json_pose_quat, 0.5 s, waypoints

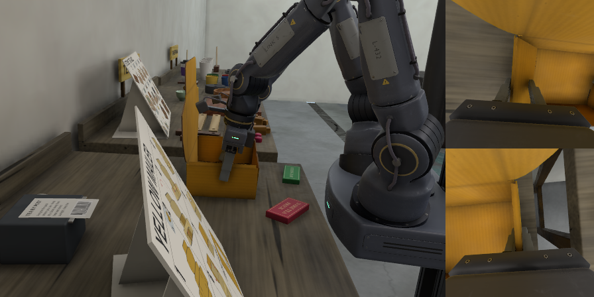R 474 -110 24, 36 5 -93, 15 -99 0, 9. L 429 119 61, 19 -3 -98, 15 -99 6, 37. Base. Camera 284 1014 394, 16 -94 -29, -98 -18 5
{"right": {"position": [0.474, -0.110, 0.024], "rotation": [0.012, -0.980, -0.073, -0.187], "gripper": 0.009}, "left": {"position": [0.429, 0.119, 0.061], "rotation": [0.024, 0.992, 0.076, 0.095], "gripper": 0.037}, "base": [0.000, 0.000, 0.000]}

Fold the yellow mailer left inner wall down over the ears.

{"right": {"position": [0.474, -0.110, 0.022], "rotation": [0.012, -0.979, -0.074, -0.187], "gripper": 0.004}, "left": {"position": [0.442, 0.125, 0.025], "rotation": [-0.015, 0.979, 0.079, 0.188], "gripper": 0.021}}
